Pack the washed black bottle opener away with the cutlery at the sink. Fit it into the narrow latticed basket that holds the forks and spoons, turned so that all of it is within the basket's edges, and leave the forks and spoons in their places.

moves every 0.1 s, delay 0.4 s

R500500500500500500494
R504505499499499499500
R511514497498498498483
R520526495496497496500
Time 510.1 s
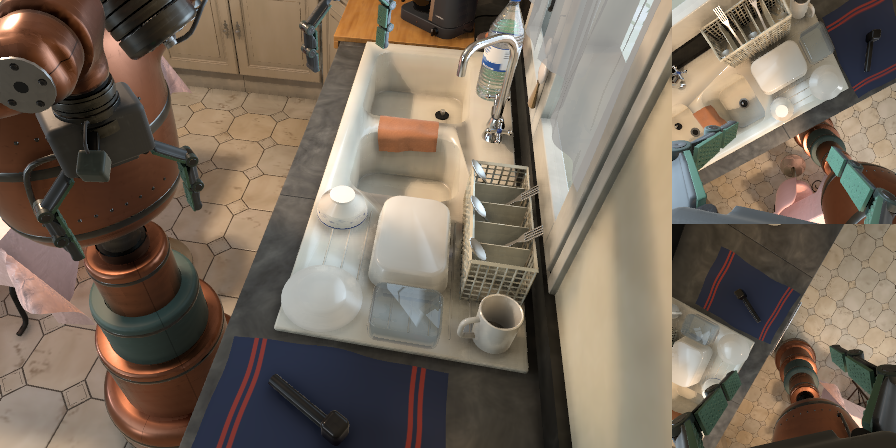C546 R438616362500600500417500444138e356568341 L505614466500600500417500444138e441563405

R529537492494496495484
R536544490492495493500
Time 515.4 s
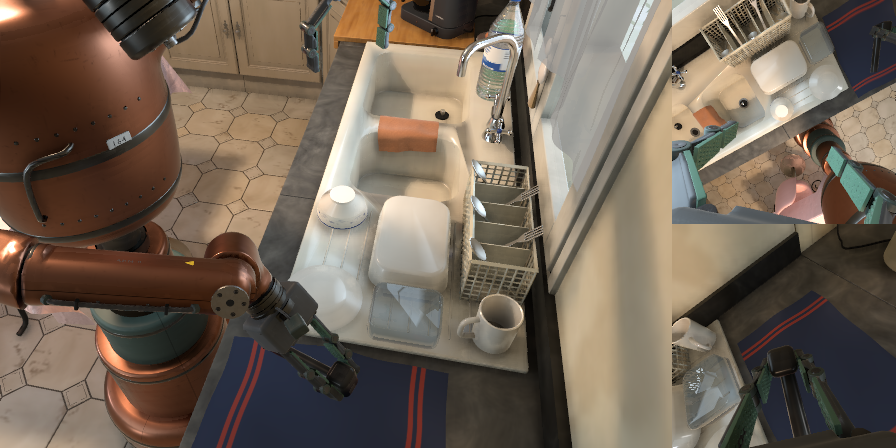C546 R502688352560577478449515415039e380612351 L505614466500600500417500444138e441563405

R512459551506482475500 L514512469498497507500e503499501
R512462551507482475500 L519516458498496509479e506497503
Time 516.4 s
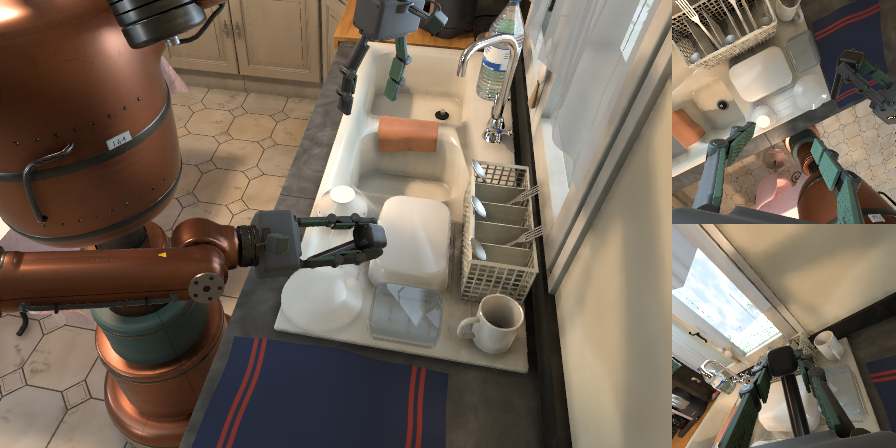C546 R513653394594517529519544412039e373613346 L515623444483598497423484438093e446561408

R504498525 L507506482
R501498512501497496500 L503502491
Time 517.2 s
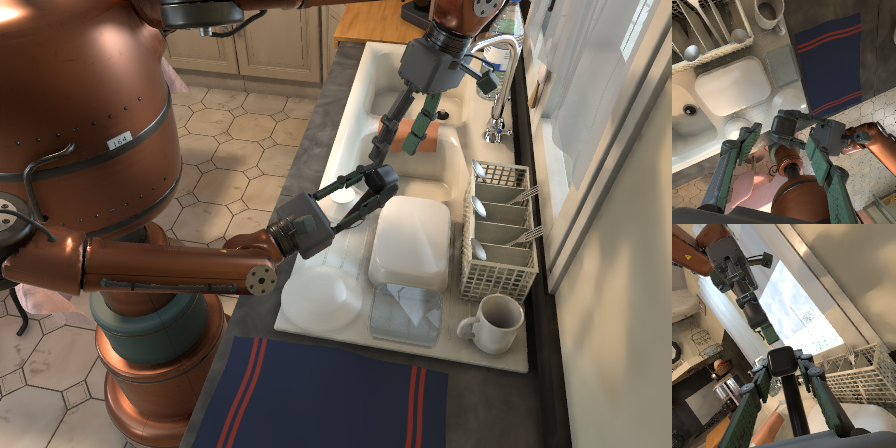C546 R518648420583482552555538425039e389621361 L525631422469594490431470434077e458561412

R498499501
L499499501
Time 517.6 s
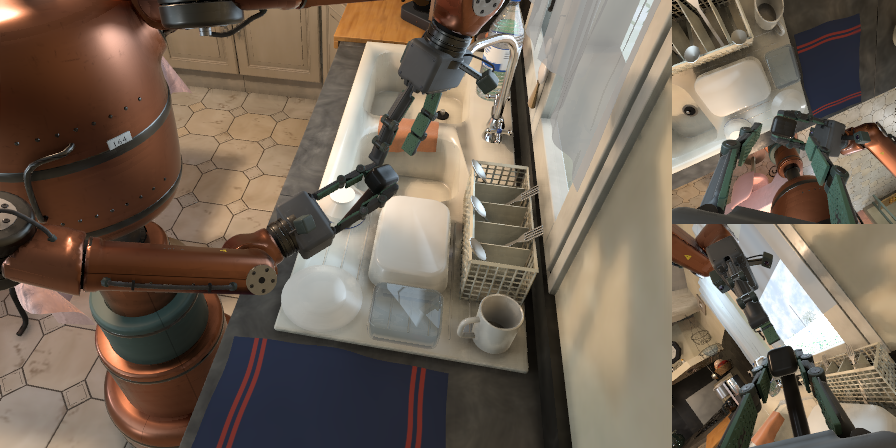C546 R518648420583482553555538426039e389621361 L525631422469594490431470434077e458561412

hold
L496508499500500500496
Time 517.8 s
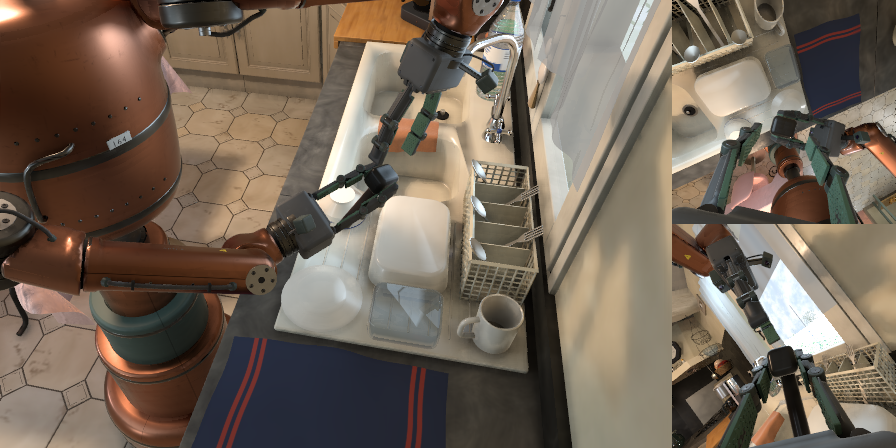C546 R518648420583482553555538426039e389621361 L525631422469595490431470434077e458561412

L494517498500500500491
L490527497
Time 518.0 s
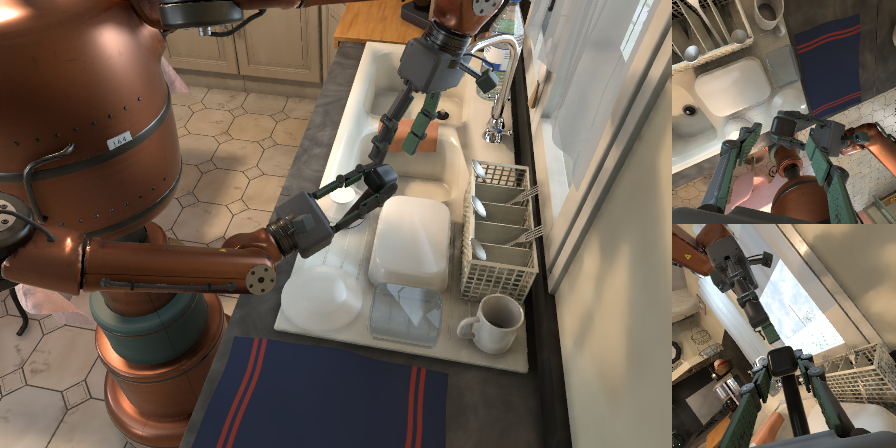C546 R518648420583482552555538426039e389621361 L525631423469595490431470434077e458561412

L490531497500500500494
L489530498
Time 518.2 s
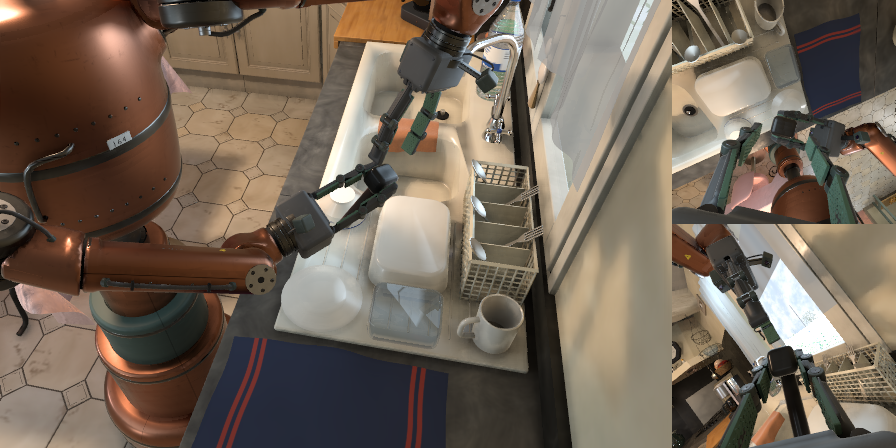C546 R518648420583482552555538426039e389621361 L525631423469595490431470434077e458561412

L491525498
L494516499
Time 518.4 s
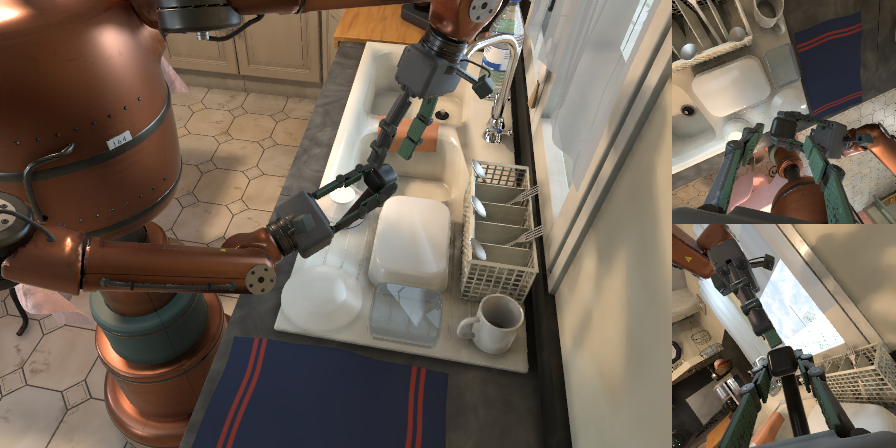C546 R518648420583482552555538425039e389621361 L524634422469594490431470434068e457562412

hold
hold
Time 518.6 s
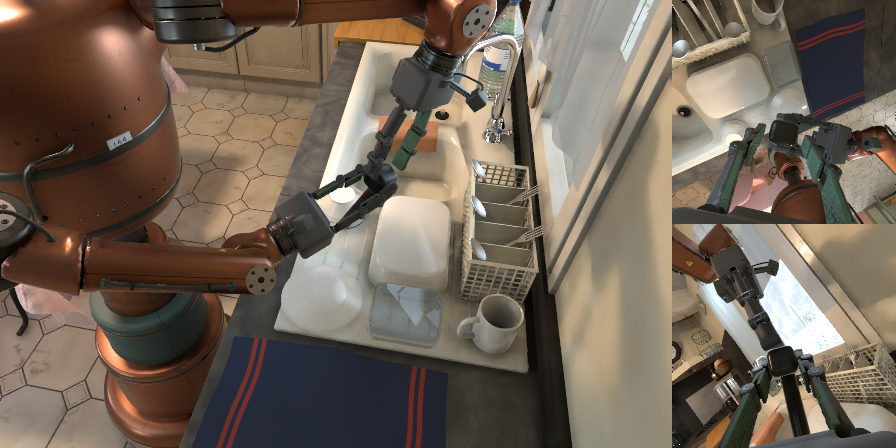C546 R518648420583482552555538426039e389621361 L522639422469594490431470434064e456564410

L500500500500500500460
L500500500500500500460
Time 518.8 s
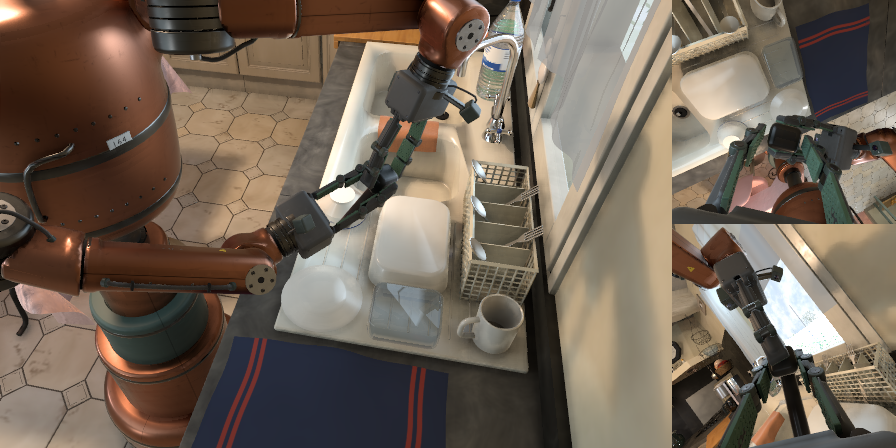C546 R518648420583482552555538425039e389621361 L521644421469594490431470434064e455567409

L500500500500500500460
L499499501500500500460
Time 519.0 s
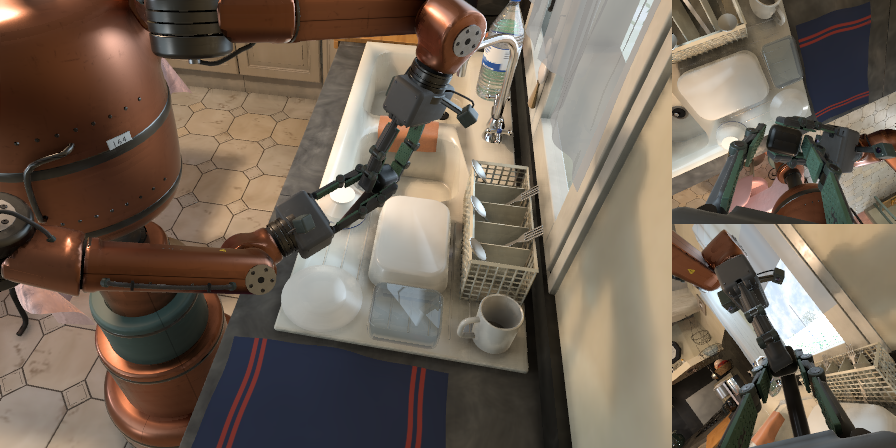C546 R518648420583482552555538426039e389621361 L520645421469594490431470434064e455568408

L499499501500500500490
L499499501500500500490
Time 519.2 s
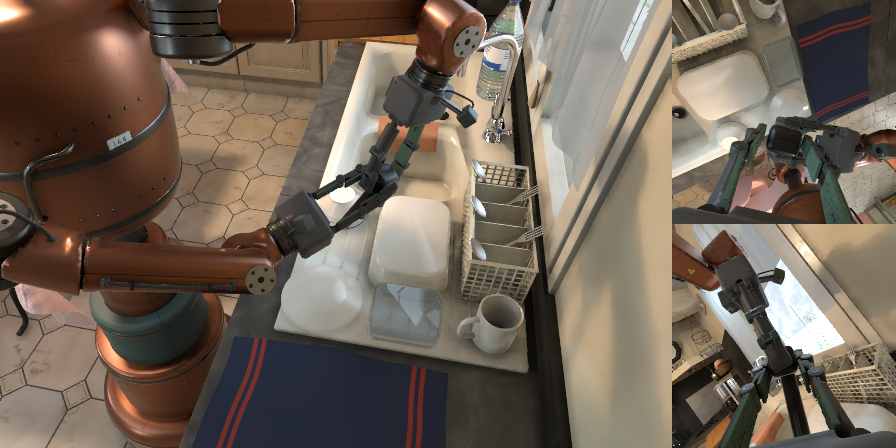C546 R518648420583482552555538425039e389621361 L520645421469594490431470434059e455568408

L499499500500500500490
hold
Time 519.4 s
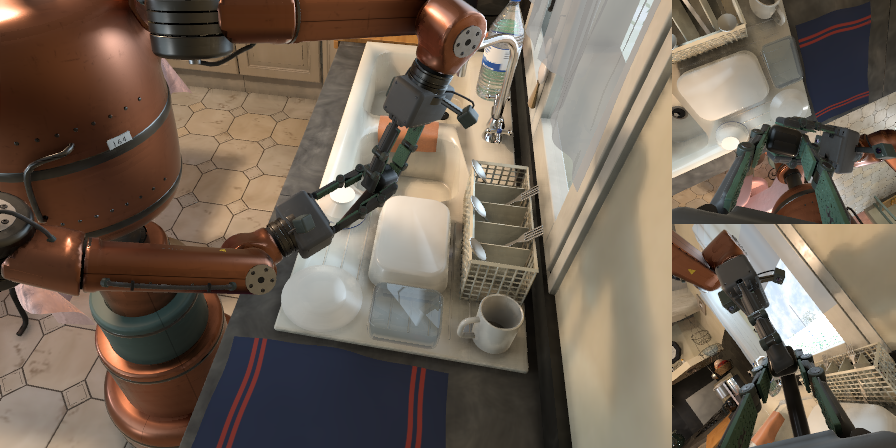C546 R518648420583482552555538425039e389621361 L520645421469594490431470434050e455568408

hold
hold
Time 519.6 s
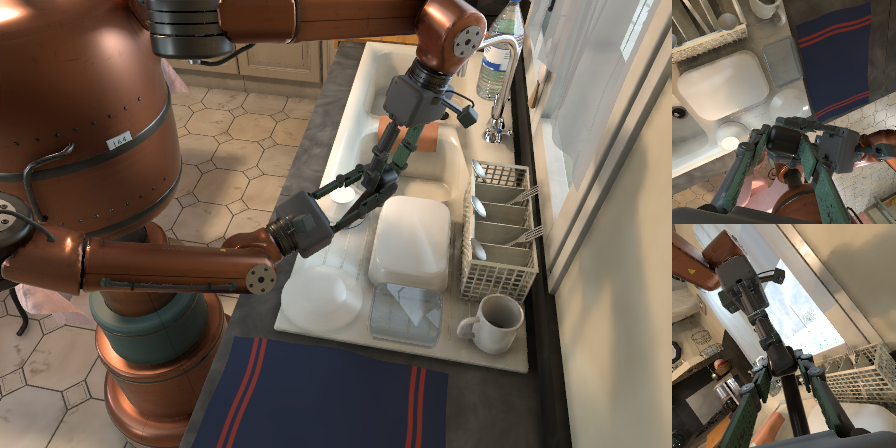C546 R518648420583482552555538426039e389621361 L520645421469594490431470434049e455568408

R500500500500500500521
hold
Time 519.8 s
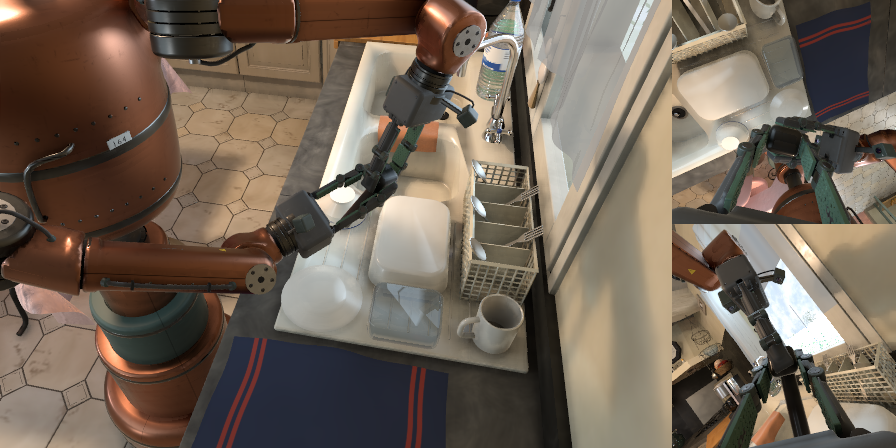C546 R518648420583482553555538426039e389621361 L520645421469594490431470434049e455568408

hold
hold
hold
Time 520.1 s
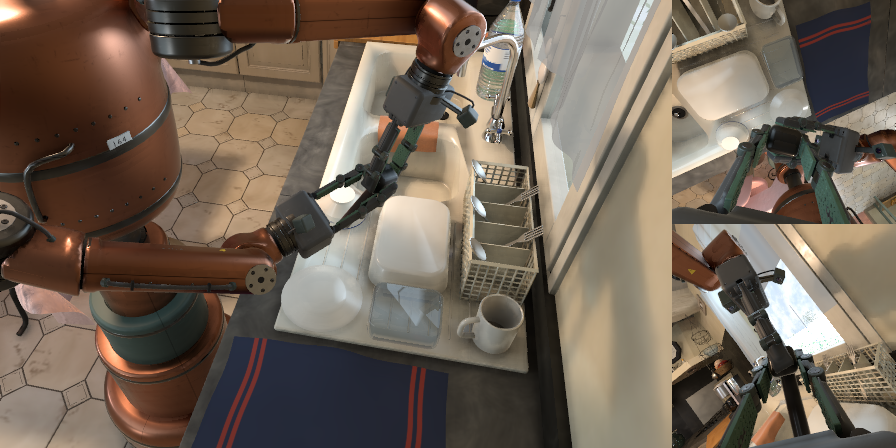C546 R518648420583482553555538426039e389621361 L520645421469594490431470434049e455568408

hold
hold
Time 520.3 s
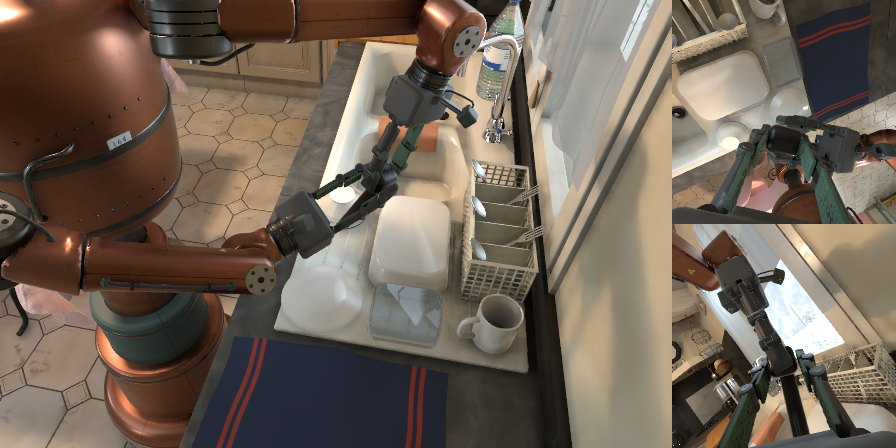C546 R518648420583482552555538425045e389621361 L520645421469594490431470434049e455568408

hold
R495500497
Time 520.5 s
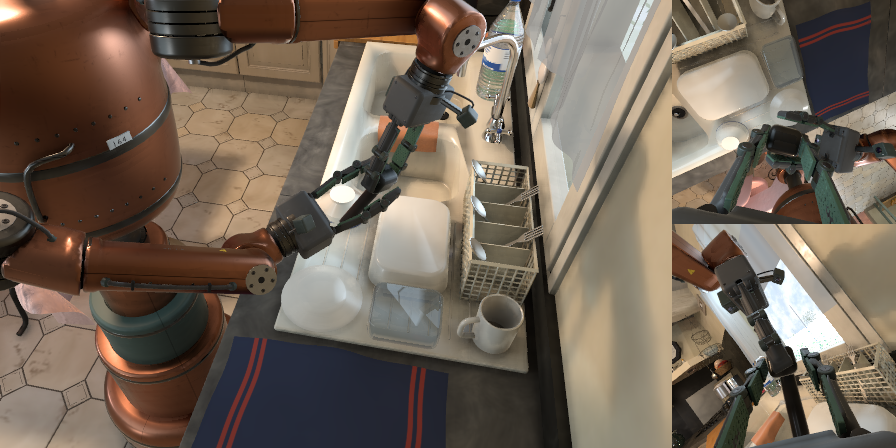C546 R518648420583482553555538426060e389621361 L520645421469594490431470434049e455568408

R487502492
R476504485
R465507478
R458508474 L505498501500499498500
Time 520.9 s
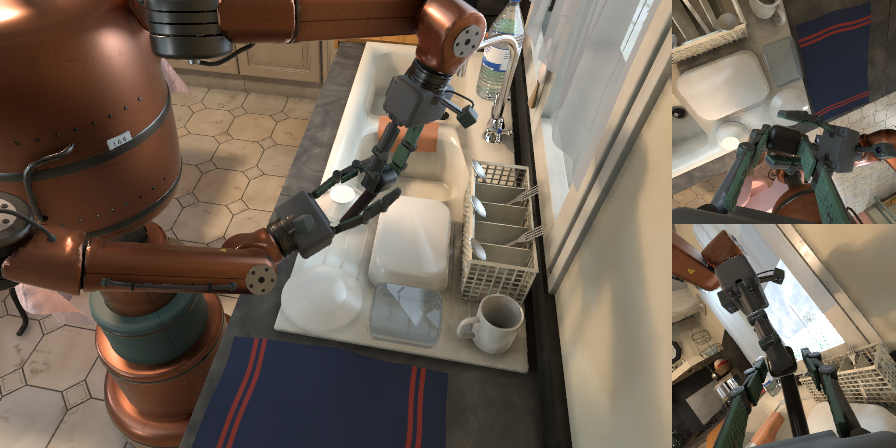C546 R518648420583482553555538426060e389621361 L520645421469594490431470434049e455568408

R455509472 L515496504500497496500e506496504
R460508475 L530492508500494492500
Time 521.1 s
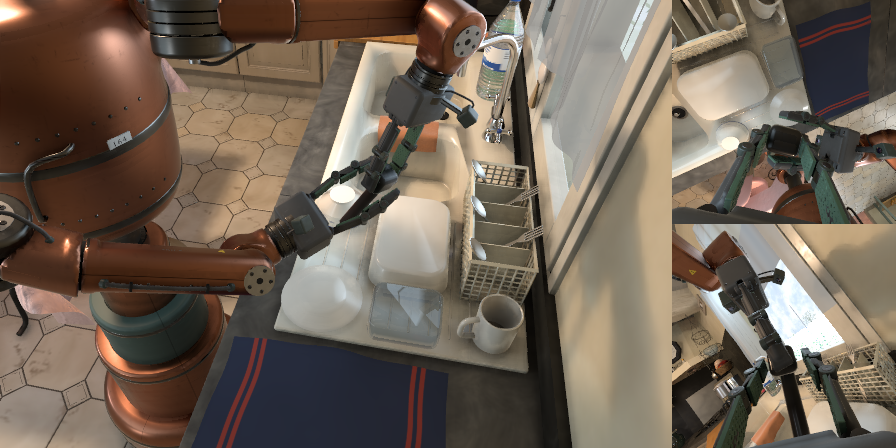C546 R517648419583482552555538425060e388621360 L520645421469594490431470434049e455568408

R467507480 L544489512500492489500
R478505487 L554487514500490486500
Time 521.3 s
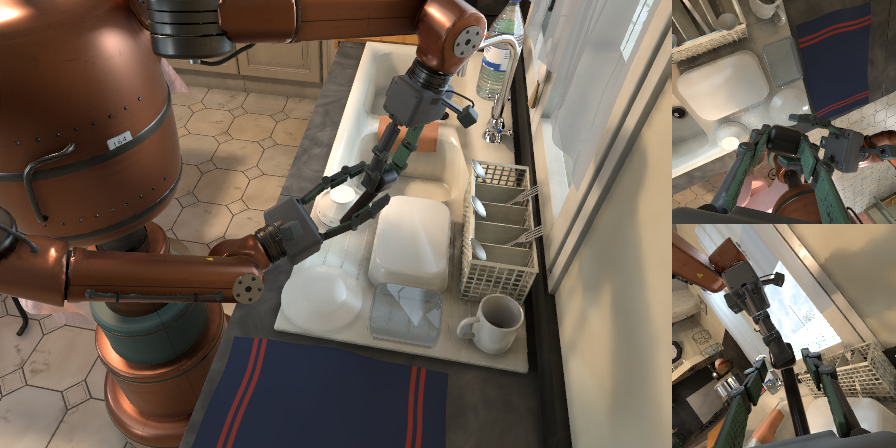C546 R512649416584483552555538425060e383621356 L520645421468594490431470434049e455568408

R488502493 L560487515500488484500
L561489515500487483500
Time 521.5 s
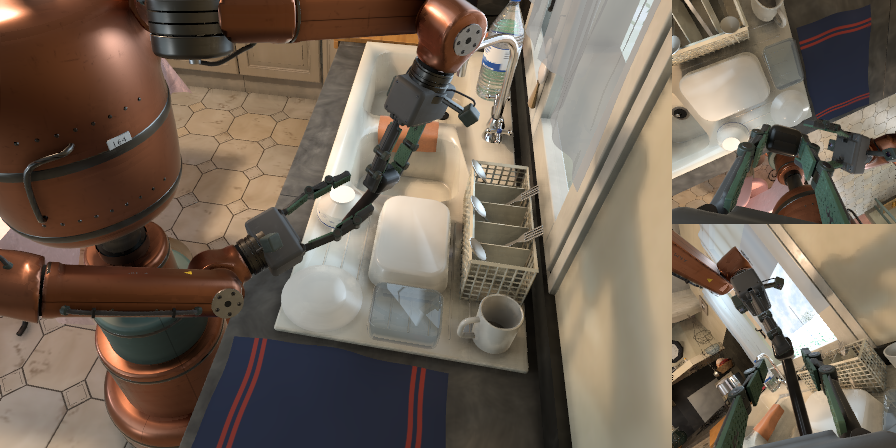C546 R504651411584483552554538425060e377622350 L522644421470595490432471433049e455568408

L563490516500487483500e520504510
L563492516500488483500e522505511
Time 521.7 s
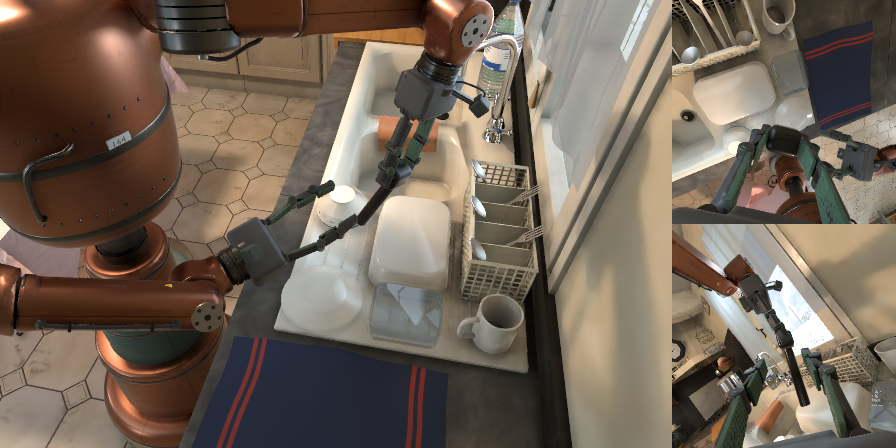C546 R498652407584483552554538425060e371622346 L528643423476596488433475430049e458567410

L564493516500488484500
L562495515500489485500
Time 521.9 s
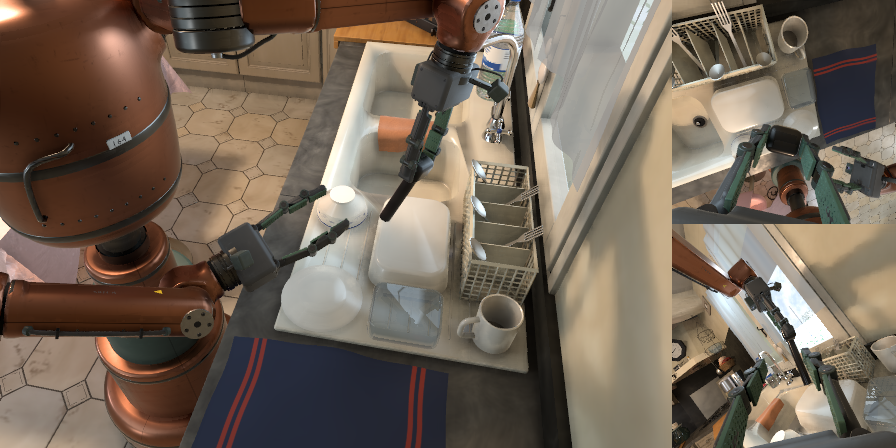C546 R495653406583482552555538425060e369622345 L538641425485598487436480426049e462568411

L560496515500490486500
L553497513500491487500
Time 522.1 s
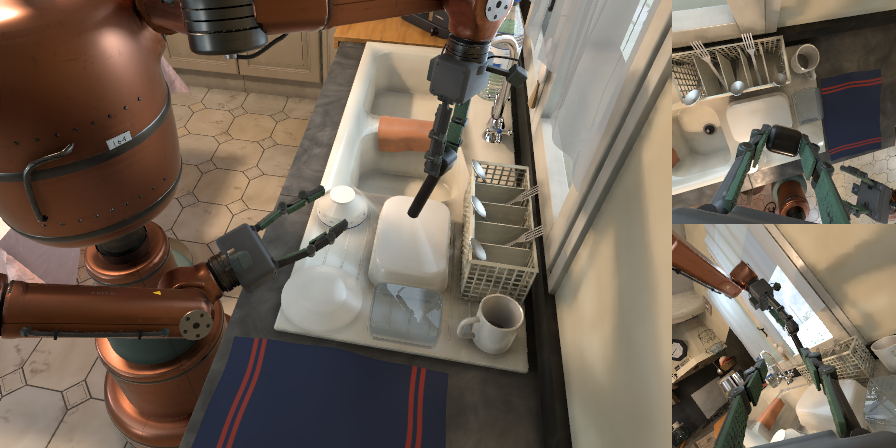C546 R495653406583482552555538426060e369622345 L549639428495599487440486421049e465569413

L543498511499493489500
L529498507499495492500
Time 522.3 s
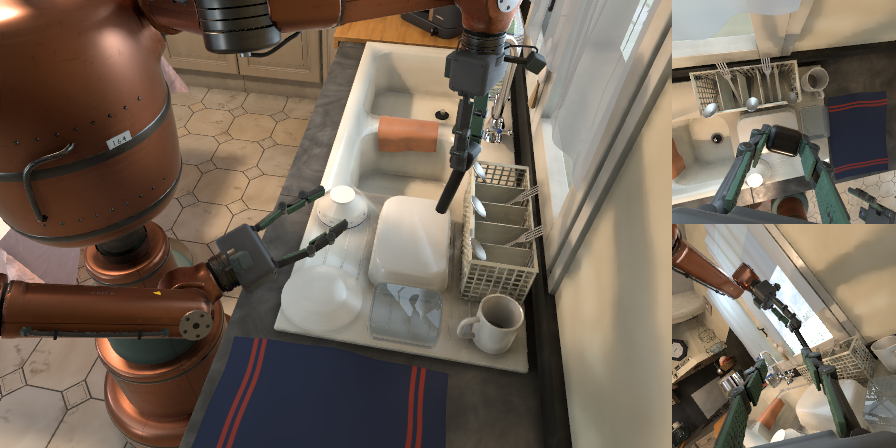C546 R495653406583482552555538426060e369622345 L560638431505599487445492417049e470570415

L516498504
hold
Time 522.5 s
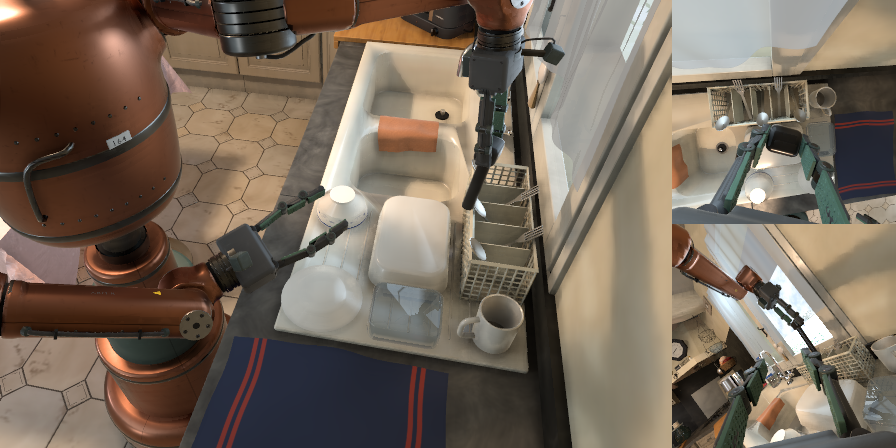C546 R495653406583482552555538426060e369622345 L570638433513598487449496414049e474572418

hold
hold
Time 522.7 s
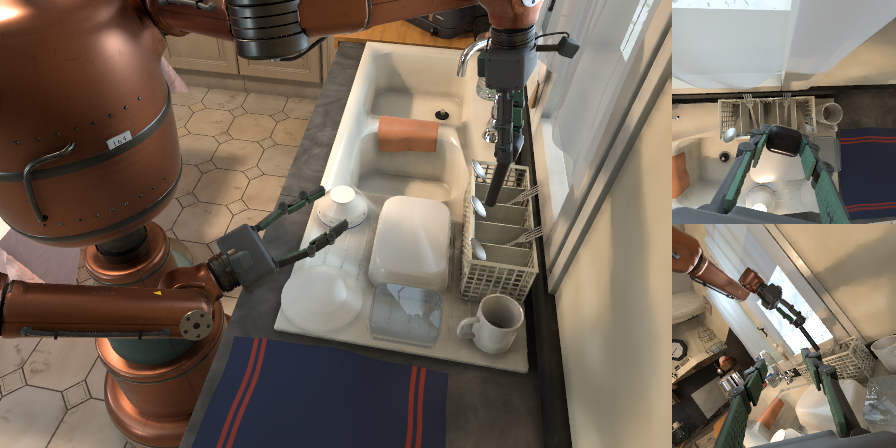C546 R495653406583482552555538426060e369622345 L578638435520597488453499412049e478574420

hold
L499510500
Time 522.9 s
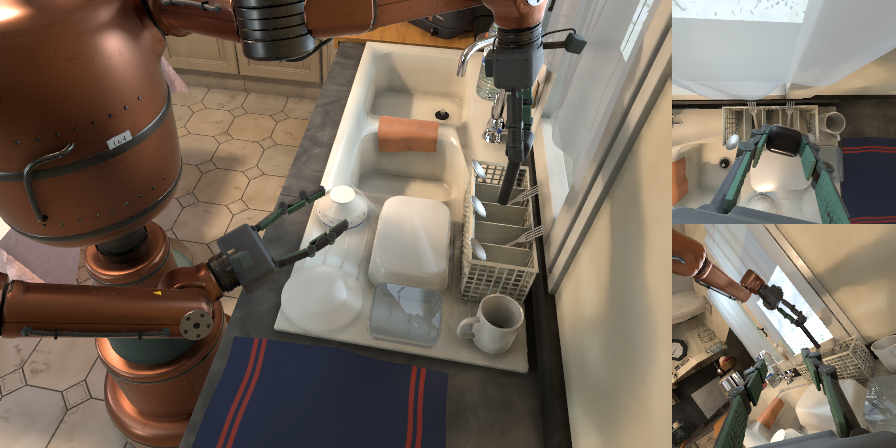C546 R495653406583482552555538426060e369622345 L582637436523596488455500411049e479575421

L500521500
L500532501500499501500
